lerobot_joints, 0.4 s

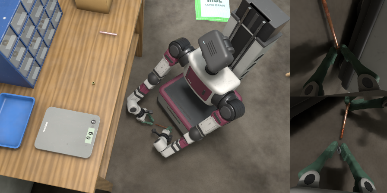R joints 22 6 33 -137 82 -136, 326 -73 22, -37 56 -74, 84 54 -1, 8. L joints 24 -2 36 -158 100 133, 258 48 43, -68 -30 -68, -49 -51 71, 11. Torso joints 129. Camera 683 283 1722, -23 -29 -93, -83 56 3
{"right_j1.pos": 22.1, "right_j2.pos": 5.9, "right_j3.pos": 32.7, "right_j4.pos": -137.4, "right_j5.pos": 82.5, "right_j6.pos": -136.4, "right_grip.pos": 8, "left_j1.pos": 23.6, "left_j2.pos": -2.3, "left_j3.pos": 35.6, "left_j4.pos": -157.6, "left_j5.pos": 100.1, "left_j6.pos": 132.7, "left_grip.pos": 11, "t1.pos": 129.0}

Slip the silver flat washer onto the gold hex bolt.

{"right_j1.pos": 21.8, "right_j2.pos": 6.0, "right_j3.pos": 33.5, "right_j4.pos": -137.5, "right_j5.pos": 82.9, "right_j6.pos": -136.1, "right_grip.pos": 11, "left_j1.pos": 23.6, "left_j2.pos": -2.3, "left_j3.pos": 35.6, "left_j4.pos": -157.6, "left_j5.pos": 100.1, "left_j6.pos": 132.7, "left_grip.pos": 0, "t1.pos": 129.1}
